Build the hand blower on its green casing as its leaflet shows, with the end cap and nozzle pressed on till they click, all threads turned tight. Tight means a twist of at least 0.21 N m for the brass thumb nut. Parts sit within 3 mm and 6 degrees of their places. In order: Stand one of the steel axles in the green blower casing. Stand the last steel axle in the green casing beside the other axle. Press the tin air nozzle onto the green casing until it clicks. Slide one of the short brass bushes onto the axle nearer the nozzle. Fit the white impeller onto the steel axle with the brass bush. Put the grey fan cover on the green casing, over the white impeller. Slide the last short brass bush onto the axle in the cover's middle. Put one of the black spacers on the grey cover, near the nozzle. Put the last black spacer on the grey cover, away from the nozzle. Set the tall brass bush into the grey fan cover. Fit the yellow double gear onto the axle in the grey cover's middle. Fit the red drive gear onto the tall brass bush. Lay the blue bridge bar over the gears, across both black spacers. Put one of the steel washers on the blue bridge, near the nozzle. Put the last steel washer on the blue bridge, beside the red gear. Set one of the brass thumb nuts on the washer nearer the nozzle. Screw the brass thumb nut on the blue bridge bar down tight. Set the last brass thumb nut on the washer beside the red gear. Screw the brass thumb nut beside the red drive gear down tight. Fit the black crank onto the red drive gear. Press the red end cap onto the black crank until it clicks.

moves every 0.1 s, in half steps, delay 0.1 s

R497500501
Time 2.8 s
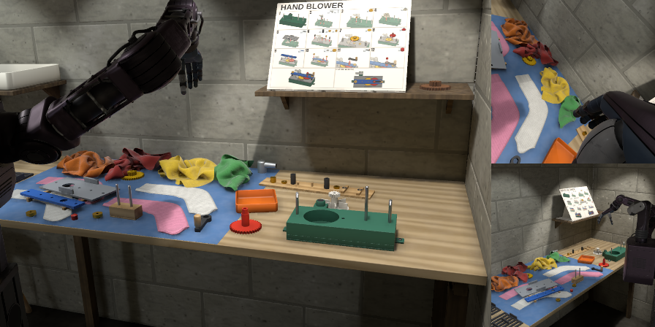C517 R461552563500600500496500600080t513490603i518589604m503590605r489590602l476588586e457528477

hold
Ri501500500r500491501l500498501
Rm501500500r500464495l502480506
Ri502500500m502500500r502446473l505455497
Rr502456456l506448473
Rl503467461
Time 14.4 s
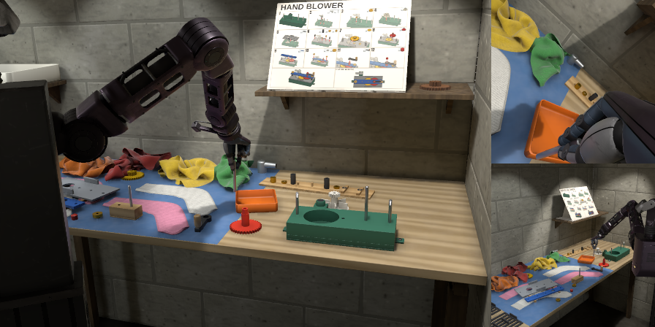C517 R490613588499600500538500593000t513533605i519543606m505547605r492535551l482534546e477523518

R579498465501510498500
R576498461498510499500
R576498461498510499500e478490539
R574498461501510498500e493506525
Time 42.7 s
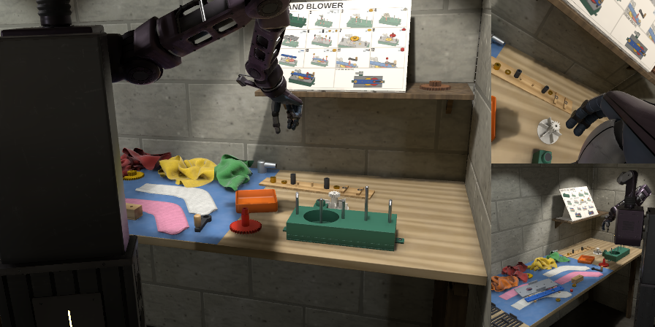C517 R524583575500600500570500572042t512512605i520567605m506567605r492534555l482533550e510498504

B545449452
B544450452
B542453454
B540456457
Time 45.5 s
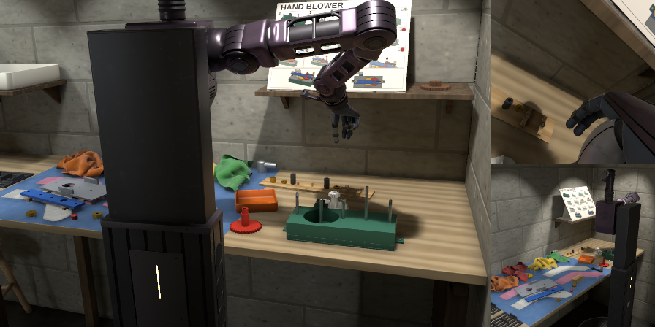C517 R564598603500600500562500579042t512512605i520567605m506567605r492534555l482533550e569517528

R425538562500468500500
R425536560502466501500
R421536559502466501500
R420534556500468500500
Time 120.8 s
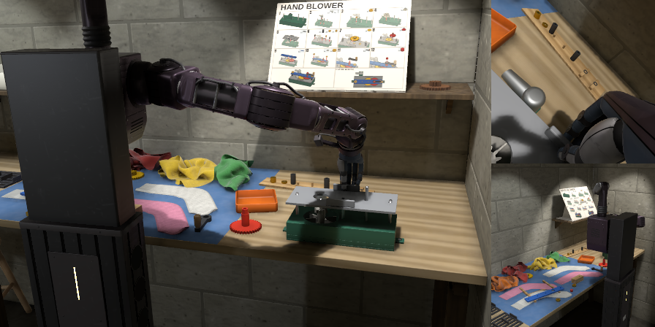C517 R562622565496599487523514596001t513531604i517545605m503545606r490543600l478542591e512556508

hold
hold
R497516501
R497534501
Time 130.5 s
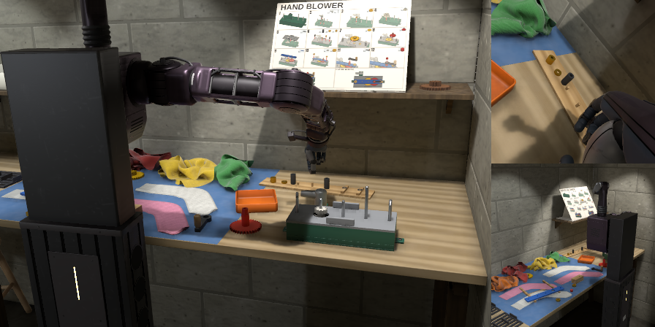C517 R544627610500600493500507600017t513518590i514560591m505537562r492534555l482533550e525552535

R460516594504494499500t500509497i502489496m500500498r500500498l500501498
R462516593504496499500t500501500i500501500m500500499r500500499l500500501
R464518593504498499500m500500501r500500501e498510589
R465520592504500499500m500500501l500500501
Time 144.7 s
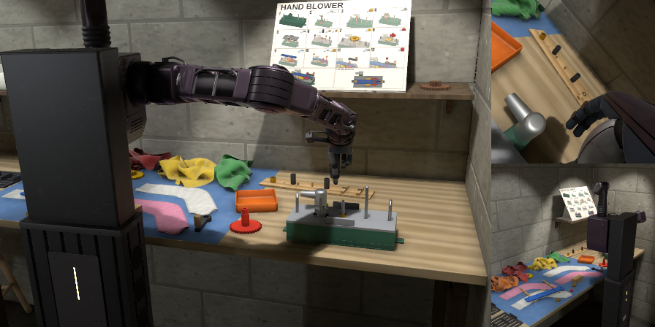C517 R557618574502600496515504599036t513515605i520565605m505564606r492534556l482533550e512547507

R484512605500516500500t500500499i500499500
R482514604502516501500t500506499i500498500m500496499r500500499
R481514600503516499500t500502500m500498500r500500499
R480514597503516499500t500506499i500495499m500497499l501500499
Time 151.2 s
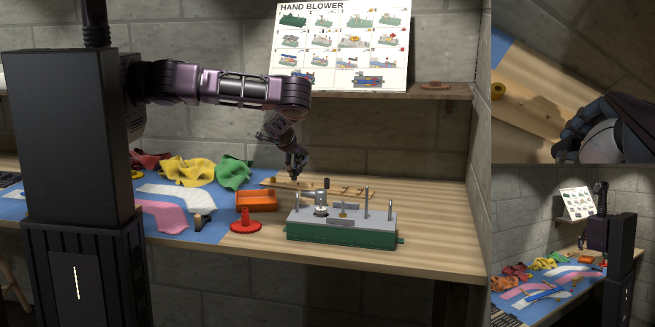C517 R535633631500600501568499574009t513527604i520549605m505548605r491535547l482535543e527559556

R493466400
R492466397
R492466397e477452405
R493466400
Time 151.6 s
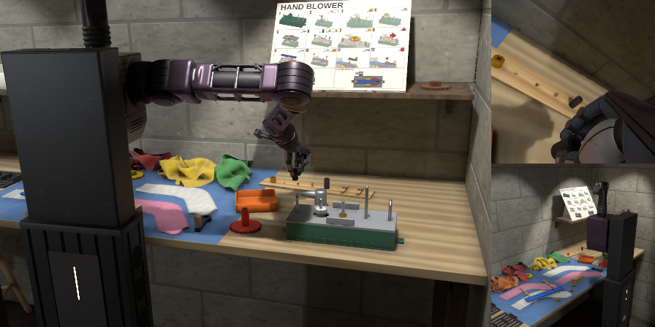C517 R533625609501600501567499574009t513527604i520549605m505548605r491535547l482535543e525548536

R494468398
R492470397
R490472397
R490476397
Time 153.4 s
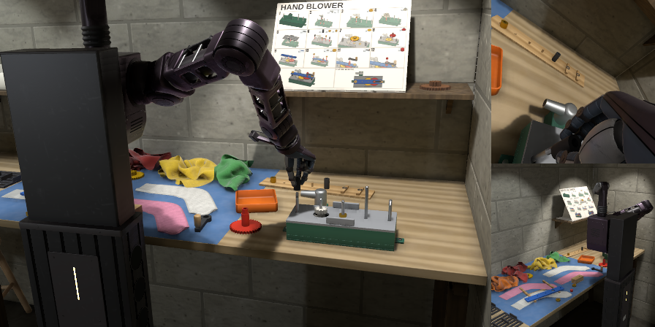C517 R530615560500600500567500574009t512527604i520549605m505549605r491536547l482535543e498524498

R494504506501502498500
R492508510504502495500
R497508508
R502510505
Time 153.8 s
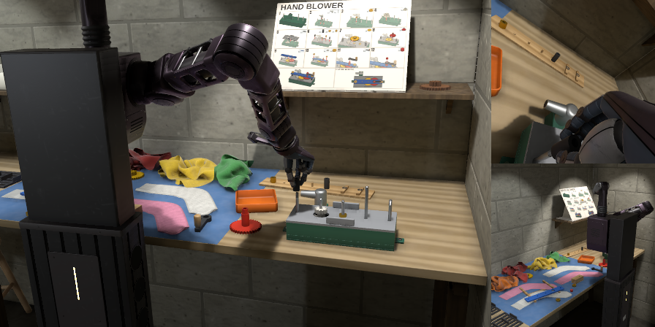C517 R530616561502600502568498573009t512527604i520549605m505549605r491536547l482535543e497527496

R503512503
R501510503
R497506501
R497502503
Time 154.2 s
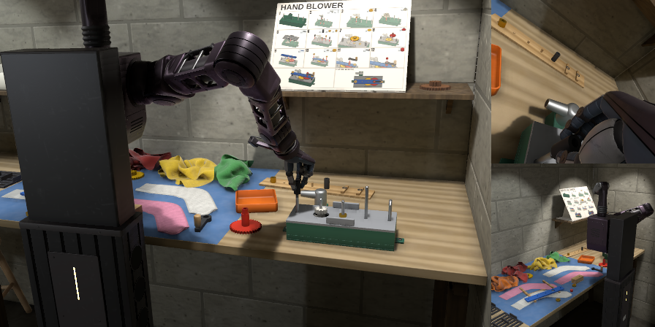C517 R530618561502600502568497573009t512527604i520549605m505549605r491536547l482535543e498530496

hold
hold
R499520502
R499540502
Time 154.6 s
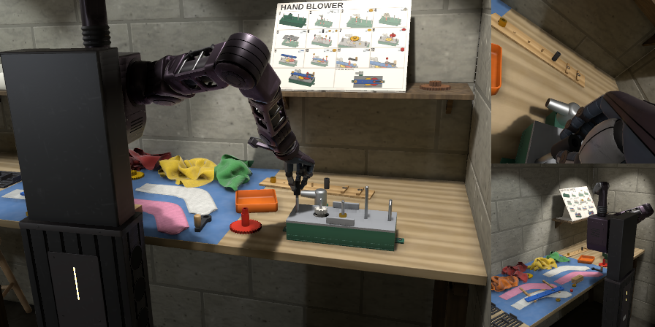C517 R530619561502600502568497573009t512527604i520549605m505549605r491536547l482535542e498531496

R499546502
R497544501
R497534503
R499522504t500510497i498494498m500495498
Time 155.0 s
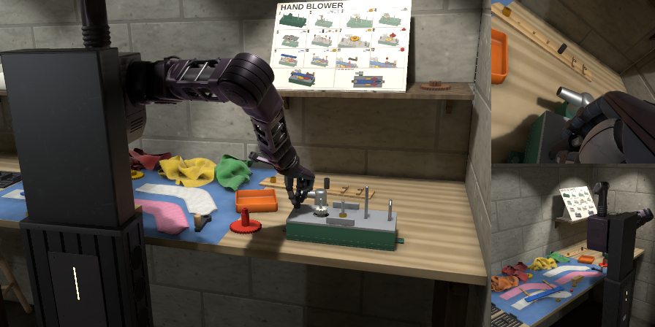C517 R530629561502600502568497573009t512527604i520549605m505549605r491536547l482535542e499540495

R497512501t500503499i499498499m500498499
Rt500499500i500501500m500501500
Rt500497500i501503500m500503500
Rt500495500i500505500m500505500
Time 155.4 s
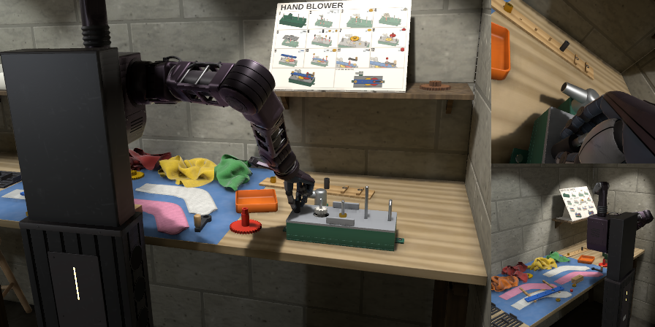C517 R530632561502600502568497573012t512525604i520550605m505550605r491536547l482535542e500543495

Rt500494500i500508500m500508500r500498502l500499503
Rt500498500i500506500r500499503
Ri500503500m500503500r500498506l501498505
Rl500499502
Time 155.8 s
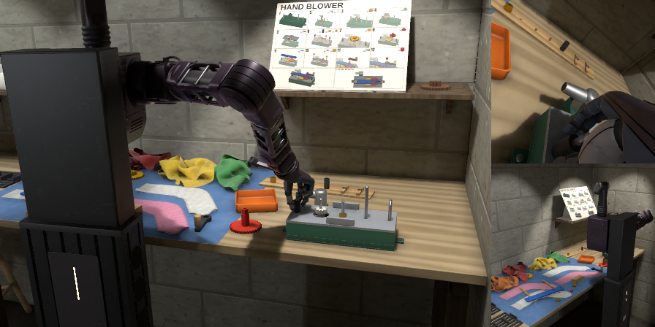C517 R530632561502600502568497573024t512520604i520557605m505557605r491535549l481534545e500543495

Rr500500502l500500501
Rr500500502l500500501
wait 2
R499474502r500500502l500500501
R499450504t500497500i500503500m501503500l500500501
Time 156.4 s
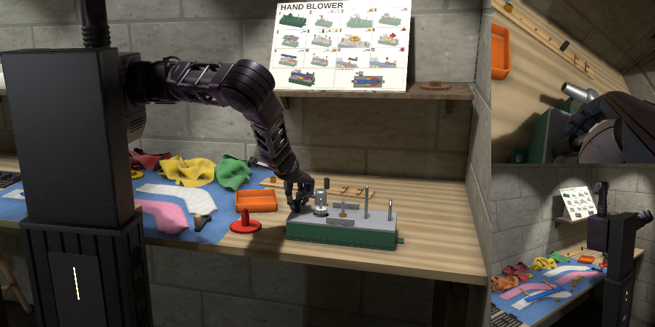C517 R530631561502600502568497573023t512521604i520558605m505557605r491534554l482533548e500543495

R500440506498502499500
R503444514498504499500m500503500l501500501
R514460539500506500500
R525476566
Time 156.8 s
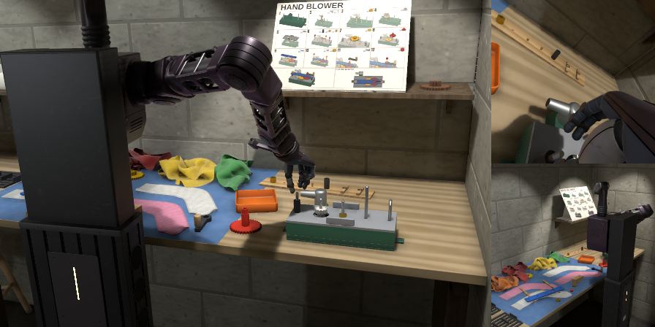C517 R531619563502600501570497572029t512519604i520560605m505560605r491534556l482533549e499532497

R535496587499504502500
R539512597
R540520602500504500500
R539522599500506500500
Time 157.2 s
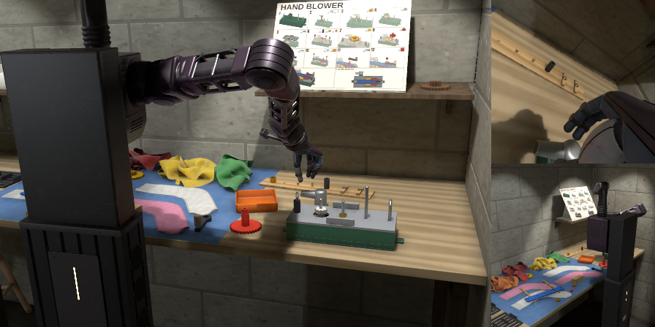C517 R539619581501600501571499570029t512518604i520561605m505561605r491534556l482533549e511534509

R538524596498508499500
R538526596499508497500
R539528597501510498500
R539528597500512500500
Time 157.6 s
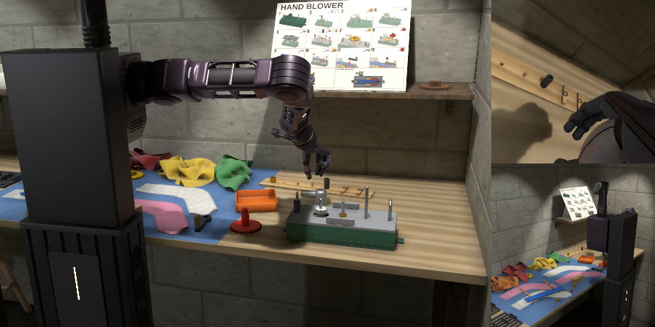C517 R548625602500600500575500566029t512518604i520561605m505561605r491534556l482533549e523544527

R539526599500512500500
R537524598501514498500
R538522596501514498500
R536520589499512497500e498534601
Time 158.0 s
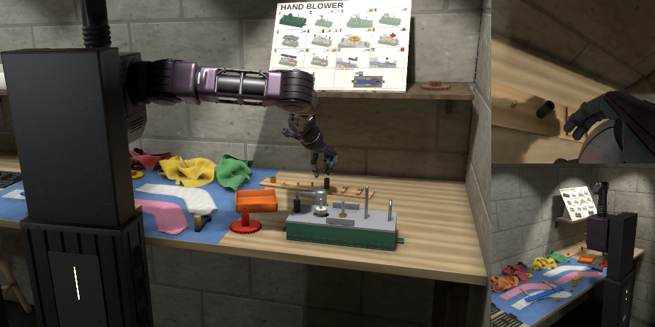C517 R555630621499600500581501559029t512518604i520561605m505561605r491534556l482533549e527554548

R529516574499508497500
R522508552501506496500
R512504526
R504500506501500498500
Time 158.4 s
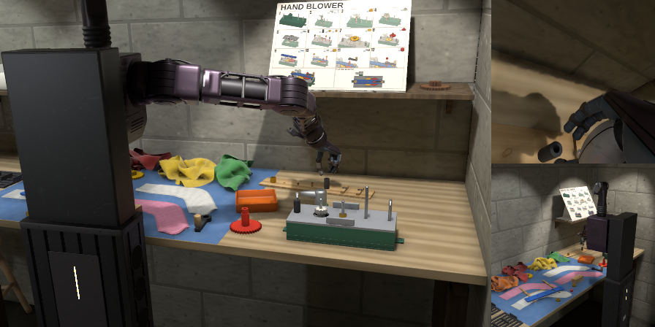C517 R561634637499600499585501553029t512518604i520561605m505561605r491534556l482533549e526560565

hold
hold
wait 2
R499498497
R498498495
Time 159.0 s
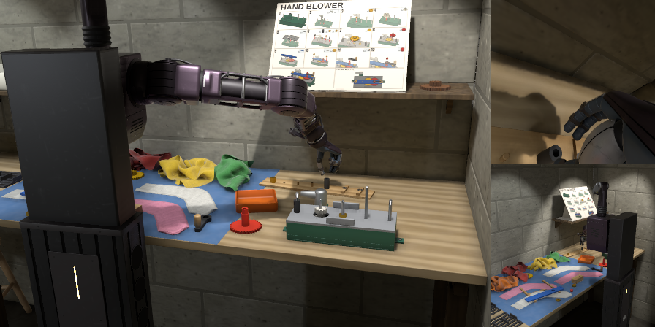C517 R562635638500600500585500553029t512518604i520561605m505561605r491534556l482533549e526561567

hold
hold
hold
R497514501
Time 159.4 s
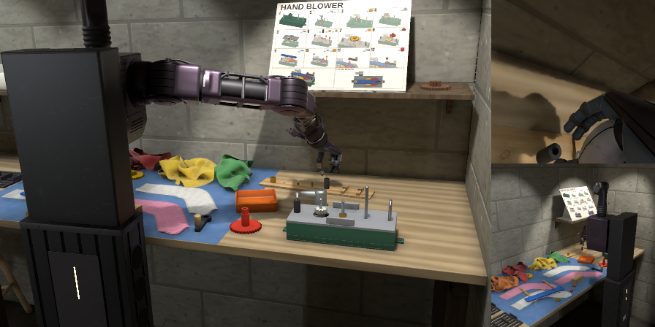C517 R562635637500600500585500553029t512518604i520561605m505561605r491534556l482533549e526561566

R496528501
R496532501
R498530499
R498522499
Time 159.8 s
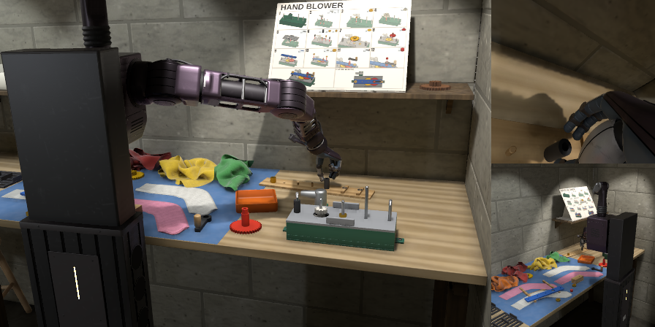C517 R562640638500600500585500553029t512518604i520561605m505561605r491534556l482533549e525563568

R498516499
hold
hold
hold
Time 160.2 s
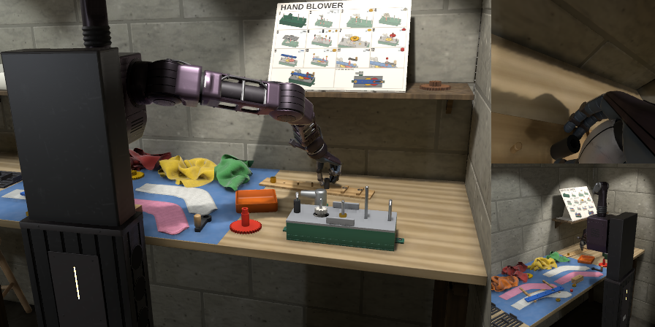C517 R562643638500600500585500553029t512518604i520561605m505561605r491534556l482533549e524565569

Rt501505500i500495500m500495500
hold
Ri500495500m500495500
Rt500504500i500495500m500495500
Ri500495500m500495500
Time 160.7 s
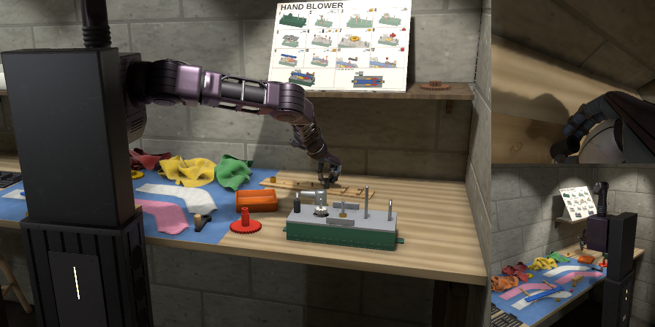C517 R562643638500600500585500553020t513523604i520555605m505555605r491534556l482533549e524565569

Rt500503500i500494500m500495500
Rt500503500i500494500m500495500
Rt500499500i499498500m500495500
Ri499500499m500495500
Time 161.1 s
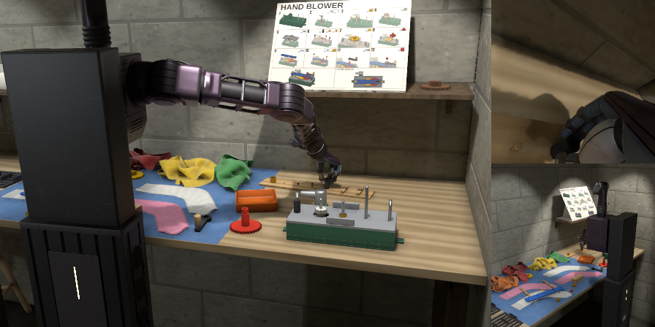C517 R562643638500600500585500553012t513525605i521550606m505550605r491534556l482533549e524565569

Rt500504499i499496499m500499499
R496500499t501511498i499494499m500499499r500500498l500500499
Rl500500498
Rt501511497i499494498m500497498r500500497
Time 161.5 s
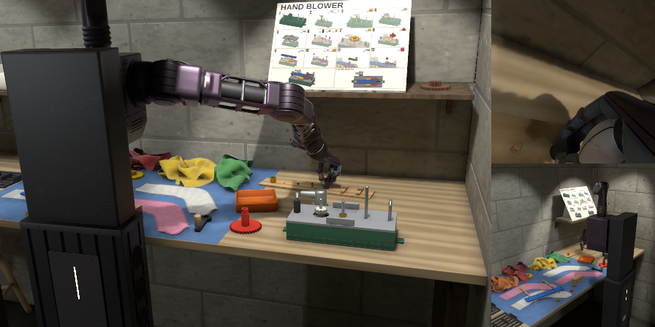C517 R562643638500600500585500553011t513525604i520549606m505548605r491534555l482533549e524565569

Rt501511497i499493498m500496498l501500498
Ri499493497r500500498l501501498
Rm500495498r500500498
Rt501511496r500500498l500500498
Rr500500498l500500498
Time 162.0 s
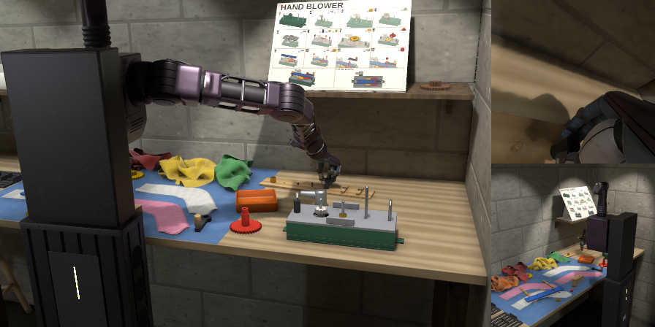C517 R562643638500600500585500553010t512526604i521549606m505548605r492534552l482534546e524565569

Rt501512496i498493498r500500498
Rr500500498l500500498
Rr500501498l500501499
R499492497t501513496i498492497l500501499
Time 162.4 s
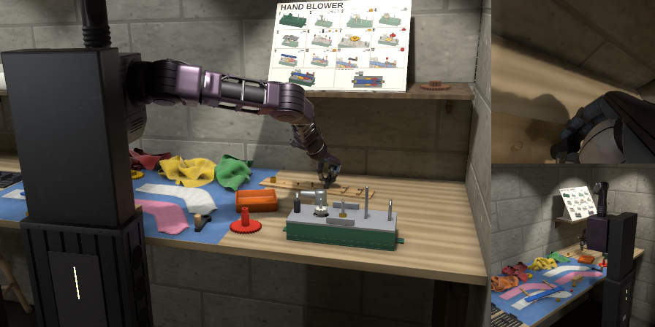C517 R562643638500600500585500553010t512526604i520549606m505548605r492534550l482534544e524565569

R499480496r500501499
R504472482500504500500m499494497r500501499
R510472461500506500500t502514496
R517474436500508500500
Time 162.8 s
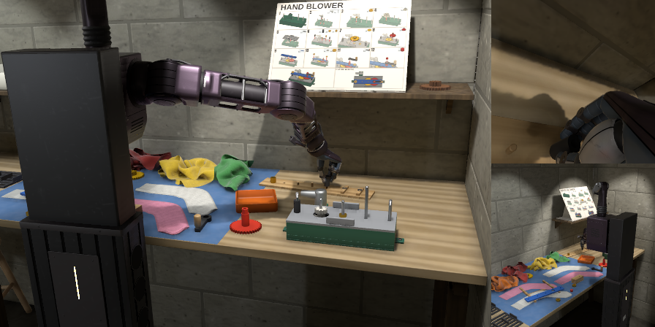C517 R562641637500600500585500553010t512526604i520549606m505548605r492535548l482535543e525563567

R522472416500512500500r500501499
R525472407500514500500i499491497
R524472403500514500500
R524472404500514500500
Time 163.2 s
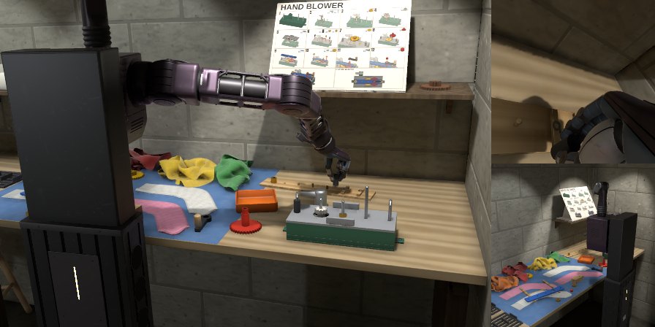C517 R567635619500600500589500545009t513527604i520549606m504548605r492536547l482535543e527557553

R526470405500516500500
R525470407500516500500
R524470404500516500500
R521468406499518502500
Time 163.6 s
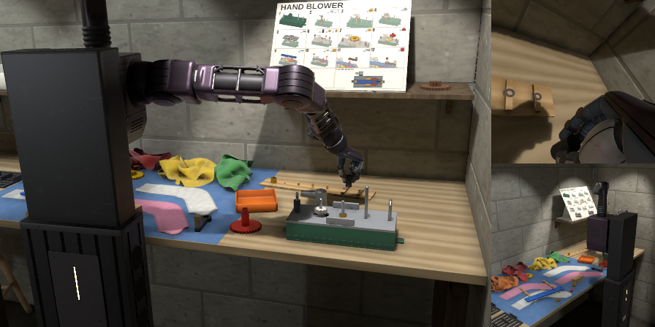C517 R573628599501600500594499534008t513527604i521548606m504548605r492536547l482535543e526549538

R522468404499518502500e480470442
R521470406500518500500e479476446
R521472406500518500500e478478450
R522472404498516499500
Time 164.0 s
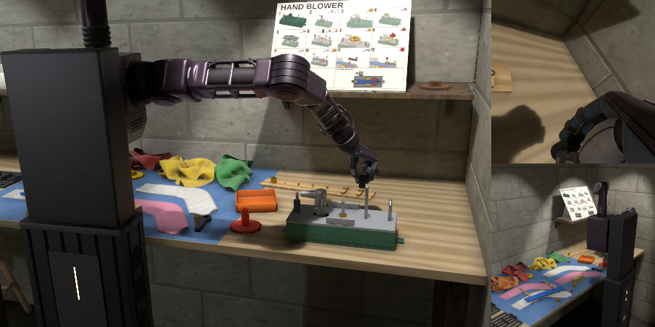C517 R578622578500600501598500522008t513527604i521548606m504548605r492536547l482535543e522543525

R520476403498516499500
R519480405500516500500
R521484406500514500500
R518488419498510499500
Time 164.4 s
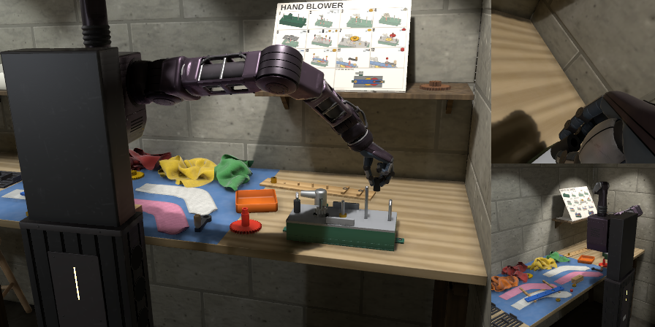C517 R583617556500600500600500509008t513527604i521548606m504548605r492536547l482535543e516537515

R513494439498506499500t500514495
R508498465500504500500
R503498486
hold
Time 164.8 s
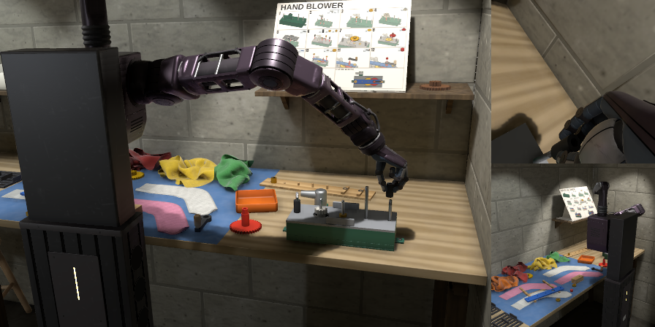C517 R587615542500600500600500504008t512527604i521548606m504548605r492536547l482535543e514534512

hold
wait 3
R496500505
hold
R496500505
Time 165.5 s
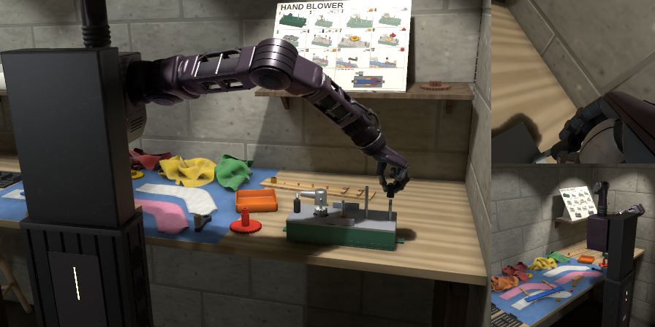C517 R587615542500600500600500504008t512527604i521548606m504548605r492536547l482535543e514534512

hold
Rt502513496i497492497
hold
R497502503504500495500
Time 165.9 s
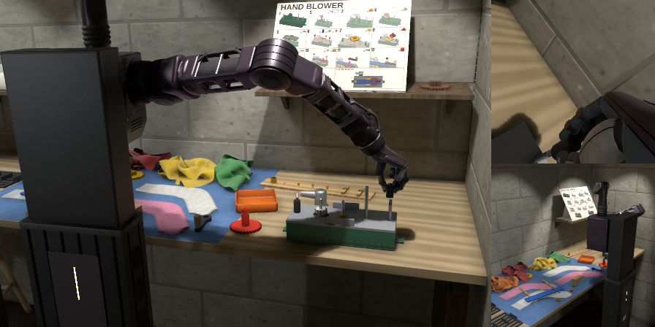C517 R586615542500600500600500504009t512527604i521548606m504548605r492536547l482535543e514534512

R496504505508498490500
R497506503
R500508500
R502512501
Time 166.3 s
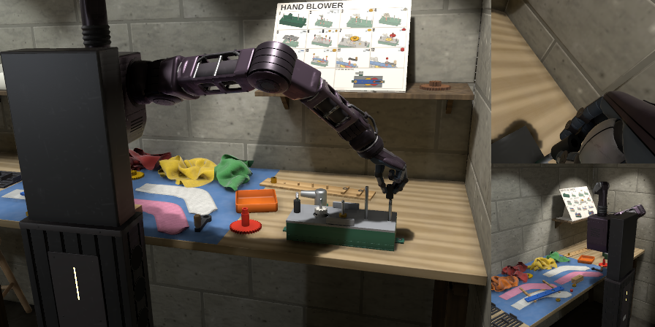C517 R586617543505600504600495505009t512527604i520548606m504548605r492536547l482535543e513536511

R501512503
hold
hold
hold
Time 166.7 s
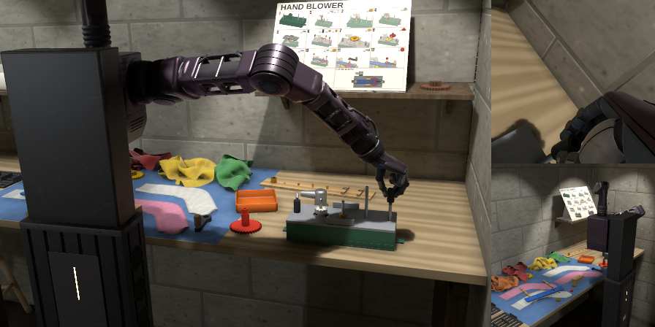C517 R587619543504600504600495505009t512527604i520548606m504548605r492536547l482535543e514537512

hold
R497520501
R497540501
R497546503
R497542503
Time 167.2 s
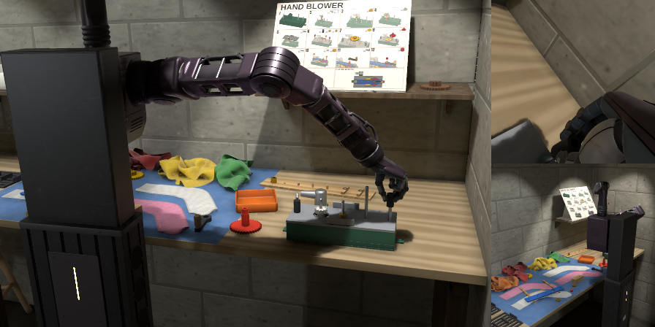C517 R587623542504600504600495504009t512527604i520548606m504548605r492536547l482535543e515539513

R497534501
R499524504t501511497i499493498m500496498
Rt500504499i500498499m500499499
R497502501t500499500i500501500m500501500
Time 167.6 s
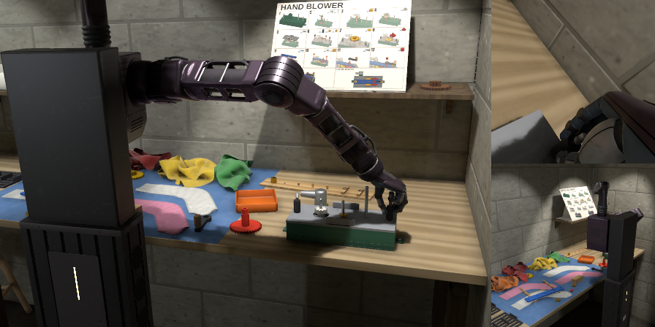C517 R587630542504600504600495505009t512527604i520548606m504548605r492536547l482535543e517544515

Rt500497500i500503500m500503500
Rt500495500i500505500m500505500
Rt500494500i500508499m500508500r500499504l500499501
Rt501498500m501506500r500499503l500498505
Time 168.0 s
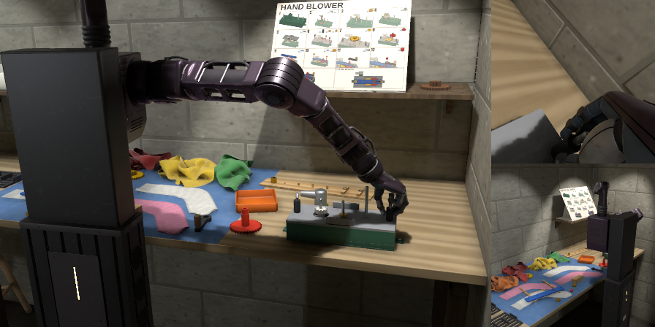C517 R587631542504600504600495504015t512524604i520551606m504551605r492536547l482535543e517544515

Ri499503500r500498506l500499503
Rr500500503
Rr500501503l500500501
Rr500500502
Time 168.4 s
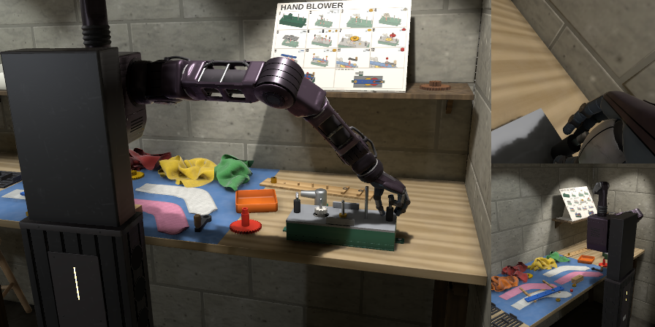C517 R587631542504600504600495504023t513521604i520557605m505557605r492534552l482534546e517544515

hold
Rl500500501
Rr500499501l500500501
hold
Rl501500502
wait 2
R497474501
R497452501t500495500i500505500m500504500
